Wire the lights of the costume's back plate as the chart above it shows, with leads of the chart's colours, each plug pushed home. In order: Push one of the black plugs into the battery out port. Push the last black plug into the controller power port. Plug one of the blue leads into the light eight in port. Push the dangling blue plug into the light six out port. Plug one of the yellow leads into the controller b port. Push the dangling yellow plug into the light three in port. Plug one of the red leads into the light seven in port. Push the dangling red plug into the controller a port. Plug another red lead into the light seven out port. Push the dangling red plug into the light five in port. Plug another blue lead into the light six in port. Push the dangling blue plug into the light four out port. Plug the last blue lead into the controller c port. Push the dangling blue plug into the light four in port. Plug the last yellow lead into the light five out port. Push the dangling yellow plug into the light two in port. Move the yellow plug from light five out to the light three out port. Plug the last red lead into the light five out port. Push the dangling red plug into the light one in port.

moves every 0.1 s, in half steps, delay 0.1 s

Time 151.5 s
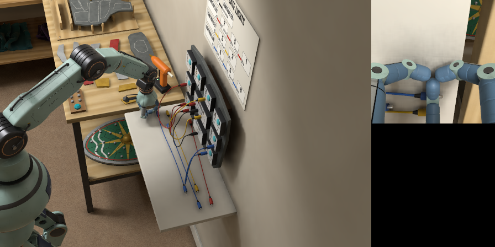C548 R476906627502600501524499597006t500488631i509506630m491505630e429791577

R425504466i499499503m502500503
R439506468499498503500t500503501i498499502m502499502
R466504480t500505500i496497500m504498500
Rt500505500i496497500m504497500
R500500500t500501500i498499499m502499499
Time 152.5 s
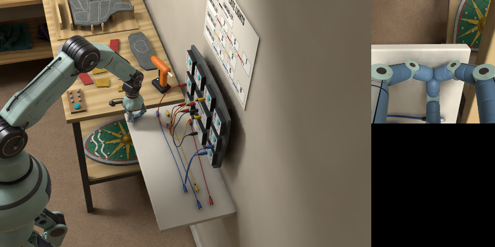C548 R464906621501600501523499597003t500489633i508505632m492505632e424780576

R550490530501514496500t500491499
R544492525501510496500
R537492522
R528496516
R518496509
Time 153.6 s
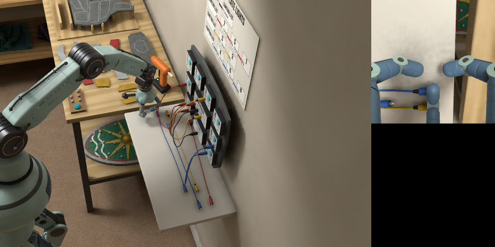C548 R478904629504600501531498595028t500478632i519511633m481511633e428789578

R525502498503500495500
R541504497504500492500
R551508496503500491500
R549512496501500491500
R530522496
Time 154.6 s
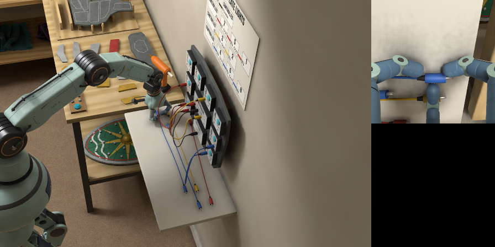C548 R490908628511599504531493595028t500478632i519511632m481511632e432796577

hold
Ri496498500
Rt500503501i496497501m504498501
Rt500503501m504498501
Ri501500500m499501500
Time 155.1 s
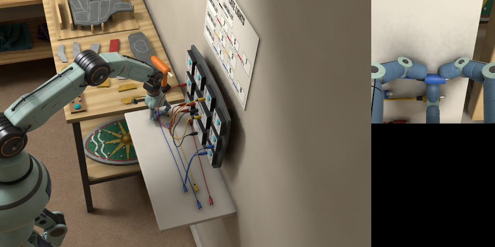C548 R490908628511599504531493595017t500484632i515509633m485508633e432796577

Rt500500499i499499498m502499498
Rt500501498i496498497m505497496
hold
hold
Rt500502499m504498498
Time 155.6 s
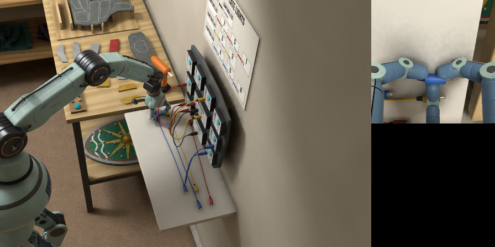C548 R490908628511599504531493595014t500484631i513507631m486508632e432796577

R492500501
R473494502499498503500
R449492500499496504500t500501500i498500500
R427494490498494507500
R415496479496494508500
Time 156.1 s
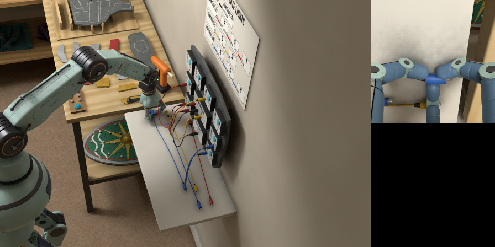C548 R482907628508600503529494596014t500485632i513506631m486508632e430793577

R417498471497494509500t500502499i497500499m504497498
R421500465497494509500
R436500464498494507500
R448502471498496507500
R461506479
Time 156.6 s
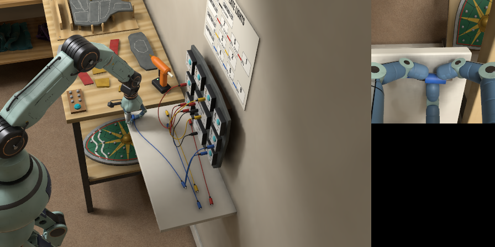C548 R461907619502600501524498597014t500485632i512506632m486507632e424780576

R477506487501498504500t500501499i498500499m503498498
R489504493509498503500t500501500i499500500m501500500
R497502497519500506500t500498500i502501500m498501500
R499500498530500509500t500497500i503502500m497501500
R499500498537500511500m498501500
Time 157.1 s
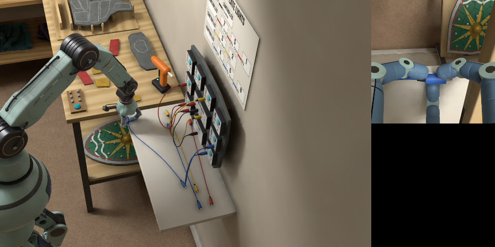C548 R456908617497599511523490597016t500484632i513507632m485508633e424776574

R501502497542500512500
R501502497542500512500t500499500i502501500
R502502499544500511500
R502502499546498510500
R502502499555498513500
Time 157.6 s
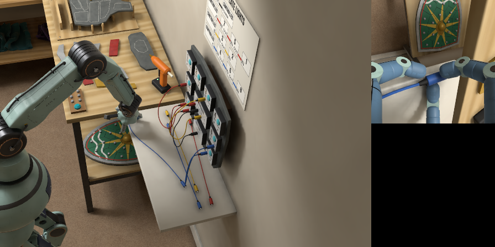C548 R456908618487587547526457586021t500481632i516509632m484509632e431776564

R503502501564498517500
R503502501562500515500
R503502501555500513500t500504501i497499501m503498501
R500500500532498508500t500505501i496499501
R500500500514498504500i496498501m504498500
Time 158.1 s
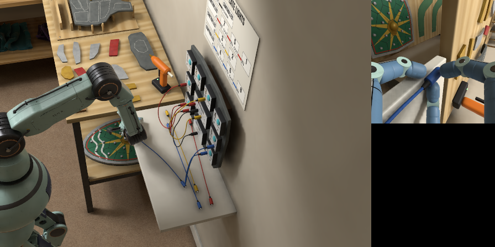C548 R456908619478552582532424557019t500483632i516509632m485509633e444792555

Rt500504500i496498500m504497500
Rt500505500i496497500m505497500
Rt500500499i498499500m500499500
Rt500502497i497498497m503498497
Rt500503496i495497495m504497495
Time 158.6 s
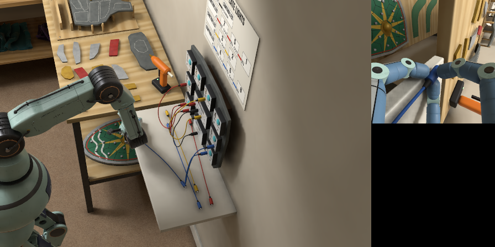C548 R456907619477549584532423555012t500485634i512507634m488507634e446794554

Ri495497496
Rm504498497
Rt500503498
hold
hold
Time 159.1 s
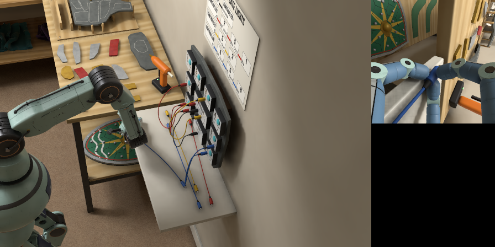C548 R456907619477549584532423555011t500486632i512507632m489507632e446795554

R504478494t500505497i493496496m505497497
R508450485498500501500t500510493i487492490m512493491
R508426466495500504500t500516489i483490485m518488484
R504418448492498507500t500512492i487492489m515490487
R502414436483494512500t500512492i486492488m516489486
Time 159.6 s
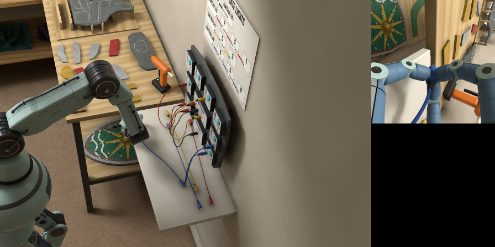C548 R457896614476551583534425556007t500488631i509505631m490507631e444785550

R503416432475490514500t500514491i484490486m518488484
R503414432465488514500t500515489i482489483m520487481
R503416432458490512500
R502416430454496507500
R502416428453504505500m519486481
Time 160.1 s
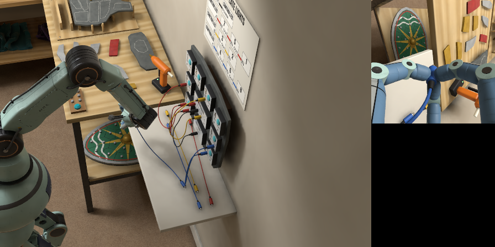C548 R458873594465570563536449578007t500488631i509505631m490507632e433762540

R500418429456514502500
R500420429457522497500
R501420426463528495500
R500418424467534494500
R500418424472542492500
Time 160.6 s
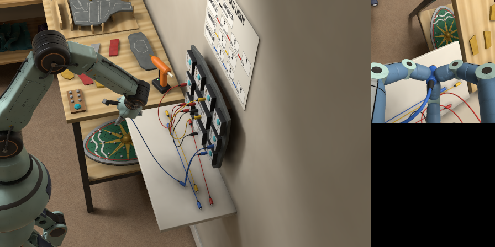C548 R458852574476589539552478582007t500488631i509505631m490507632e412742532

R500422424475546489500
R500422424482548489500
R500420424485554488500
R500420424491558484500
R498424425494558483500
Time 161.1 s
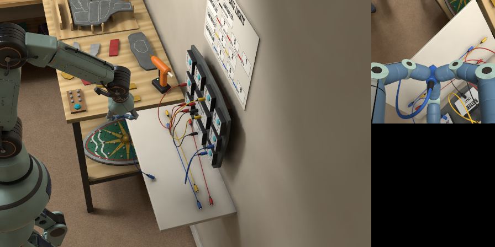C548 R459830553502596528583483553007t500488631i509505631m490507632e386730522

R498424423499560484500
R500424424503562482500i482490484m519485480
R502426422504564480500
R501432420506564481500
R505462418511566488500
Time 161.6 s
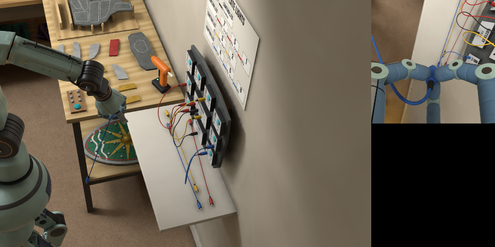C548 R460810532533592520594466500007t500488631i509505631m489507632e359728519

R511500418515566495500
R514548447527560498500
R516584478538556494500
R520598498535552491500
R529600505524550490500
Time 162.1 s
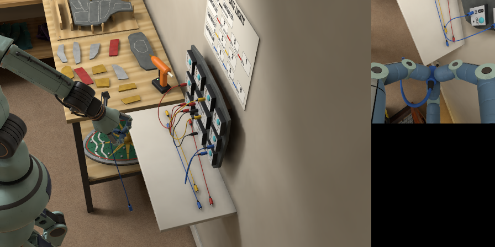C548 R464819518549585519576470442007t500488631i509505631m489507632e356728523

R547592514506542492500
R564582521492536490500
R581564530486532482500
R588546532484530471500
R588534532487528460500
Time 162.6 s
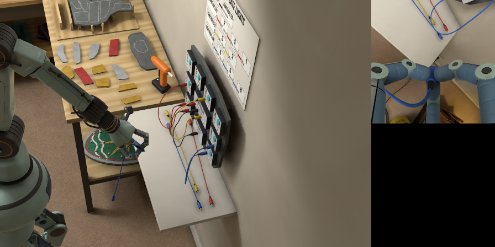C548 R481840522563577500546462419007t500488632i509505631m489507632e378729520

R584522531493520454500
R575516528505508450500
R567512524517496448500i483490485m519484479
R566510522531484452500
R568510522538474456500
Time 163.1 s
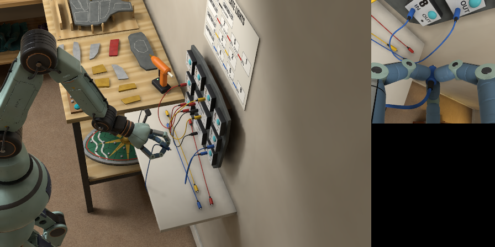C548 R502844528589545494518454413007t500487632i509505631m489506632e405737526

R576508521540464462500
R583508523537460467500
R579508522527466472500
R570506519516476478500
R556504517508486487500
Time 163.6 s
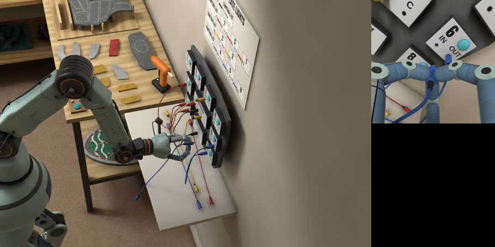C548 R524844535594514530533474409007t500487632i508505631m488506632e430754519

R543502515502494493500
R524502509i482489484m521489483
Rt500512492i486492488m517491487
R500500500500498500500
hold
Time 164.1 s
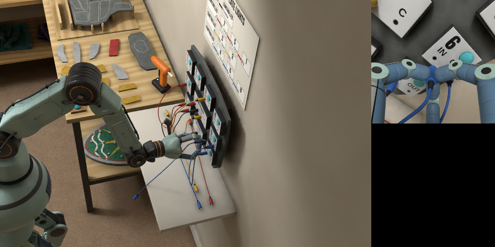C548 R531844537593509535536474410007t500488632i508505631m489506632e436761518

hold
hold
R508500506501508497500
R516500510501514496500
R518502511501510497500t500513491i485491487m517490485
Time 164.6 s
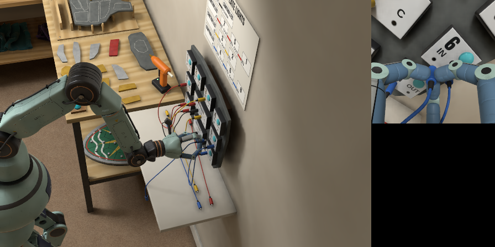C548 R532844538595508532533474409007t500488632i508505631m489507632e436761519

R517500507t500512492i486491488m516490487
R518498503
R518500503
R516500505
R519500506t500514491i484490486m518489485
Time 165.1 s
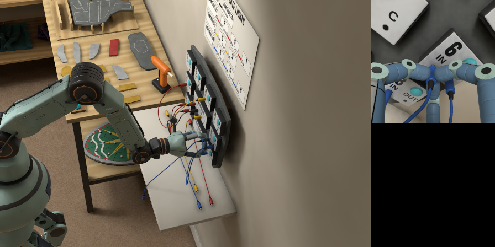C548 R537844539595507529530474408007t500488632i509505631m489507632e437763522

R521502508t500516489i482489483m520488482
R523502507t500517488i480488482m522487480
hold
hold
R509502503
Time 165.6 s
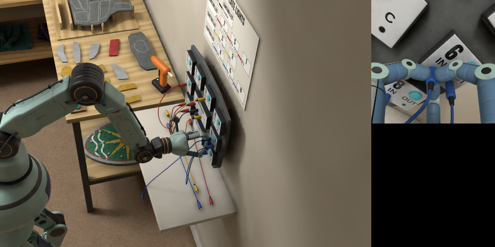C548 R538844540595507529530475408007t500488632i509505631m489507632e438764522

R503502501t500514490i484490486m519489484
R500502500t500504496i495497495m508495493
R498502501t500494500i506503500m496502499
R494502500t500492501i509505501m493503500
R486500496t500491502i510506502m492504501
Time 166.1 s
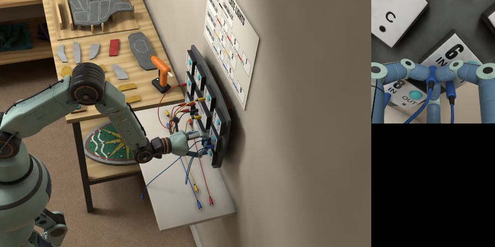C548 R538844540595507529530475408011t500485631i510506630m488508631e438764522

R475498494t500495501i507504502
R465500488498500501500t500495500i506503501m495503501
R449500485497502505500
R434498480493502511500
R421496478474502523500
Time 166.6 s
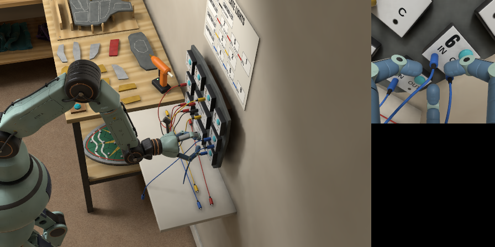C548 R528844537595510528530474408031t500476632i521512633m480512633e435760521

R414498476457500537500
R410498475447496545500
R412504476443492544500
R410518477442486542500
R411534479445480539500
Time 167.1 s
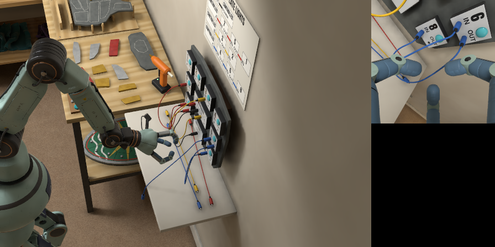C548 R504846530585550518545449427033t500476632i522512633m479512633e412740520

R419558485452474533500
R434578492460470526500
R446590497463466523500
R454594500466464519500
R461598502470464516500
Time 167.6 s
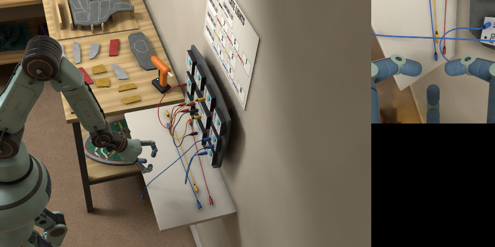C548 R485866527565575512574441467033t500476632i522512633m479512633e408739520

R463602502473462513500
R465602503476462510500
R467602502477462508500
R471600501482464502500
R475600500485468499500
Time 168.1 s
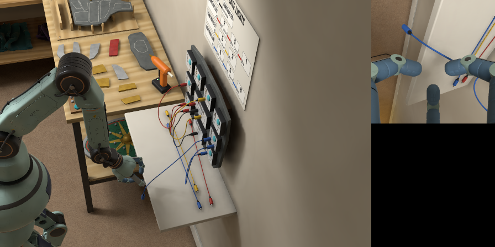C548 R475894527554583513583445509033t500476632i522512633m479512633e429754521

R484590501489478499500
R494576500496488501500
R501558502499496503500
R504538501
R505520503
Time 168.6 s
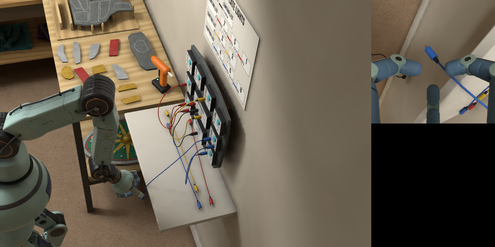C548 R473915528551584515581447525033t500476632i522512633m479512633e445775520

hold
R500500500
hold
R502502499
R509514503502498499500
R516526505
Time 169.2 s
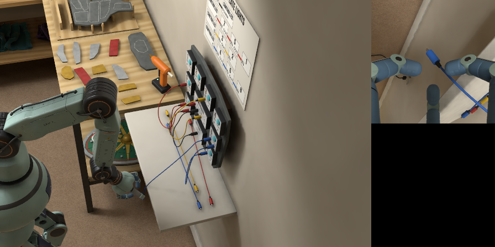C548 R474917528551584515581446524033t500476632i522512633m479512633e447777521

R521532506502498499500
R523534507
R519528506
R512522504
R507512502
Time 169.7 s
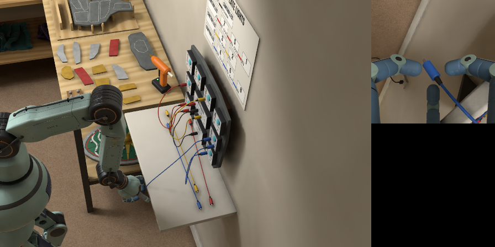C548 R479925530551584517580446525033t500476632i522512633m479512633e451786521

R503504501
hold
Rt500506500i496498500m505497500
hold
Ri496498500
Rt500503500i496497500m505497500
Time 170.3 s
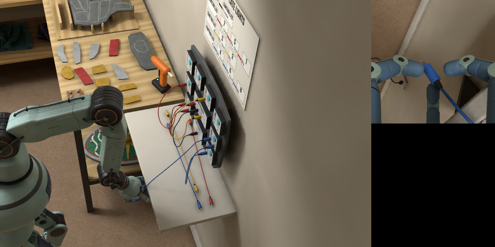C548 R480926530551584517580446525026t500480632i519511633m482510633e451787522

Rt500503500i496497500m505497500
Ri496497500m505497500
Rt500503500i495498500m505497500
Rt500504500i495498500m505497500
Rt500504500i499500499m501500499
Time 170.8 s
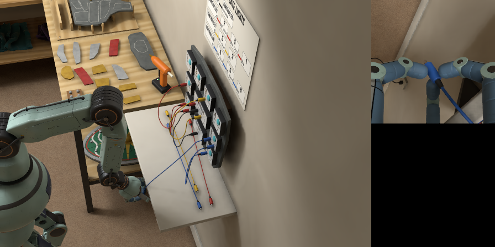C548 R480926530551584517580446525014t500484632i514508633m488507633e451787522

Rt500500499i498499498m502499498
Rt500505496i489494492m511495492
Rt500511491i481489485m519490484
Rt500515488i477487479m523488478
Rt500514489i478488480m522489480
